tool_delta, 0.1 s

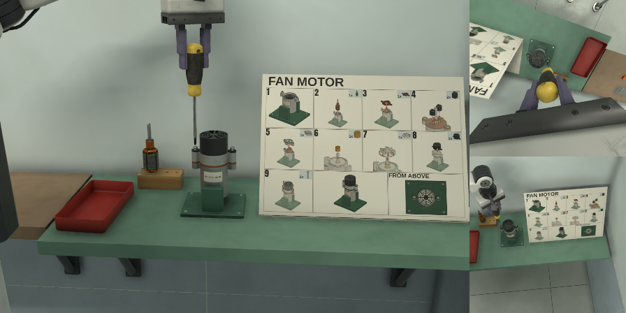R -78 165 989, 0 100 0, -90 0 -43, 33. Camera 472, 0 34 94, 100 0 0

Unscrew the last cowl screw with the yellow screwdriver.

R500501500500500561491
